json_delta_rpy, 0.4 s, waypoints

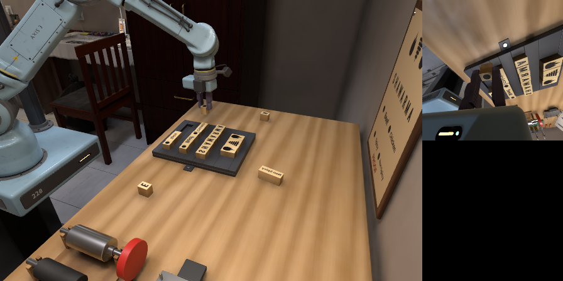R 540 338 82, 7 0 -100, 97 -22 7, 21. Base. Camera 843 -388 449, -32 78 -54, 93 37 -1

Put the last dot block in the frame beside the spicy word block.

{"arm": {"position": {"x": -35.8, "y": -82.8, "z": -6.8}, "rotation": {"roll": -1.4, "pitch": -5.7, "yaw": 10.1}, "grip": 0.18}, "base": {"forward": -0.1, "left": 0.0, "turn_left": 0.0}}
